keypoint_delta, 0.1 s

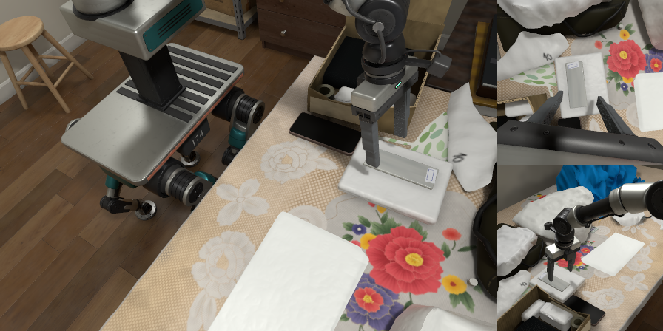R 212 568 446, 18 97 -14, -71 3 -70, 84. Camera 1404, -9 80 59, 99 11 0

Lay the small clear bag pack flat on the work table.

R514527488495499514532493484
